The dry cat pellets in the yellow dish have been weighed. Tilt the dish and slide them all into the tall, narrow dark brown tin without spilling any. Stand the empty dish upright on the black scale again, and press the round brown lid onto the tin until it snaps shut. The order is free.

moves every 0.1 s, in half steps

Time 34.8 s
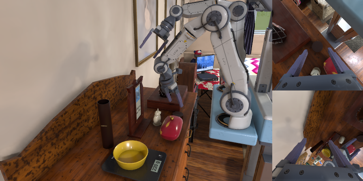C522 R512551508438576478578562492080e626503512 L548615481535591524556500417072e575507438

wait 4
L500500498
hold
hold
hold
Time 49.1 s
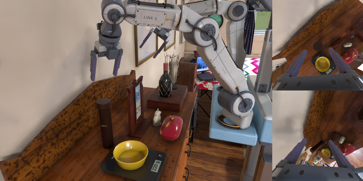C522 R511551508438576478578562492080e626503512 L467555422475590535583501556080e554516415

hold
hold
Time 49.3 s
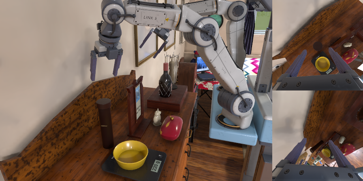C522 R511551508438576478578562492080e626503512 L467555422475590535583501556080e554516415

done
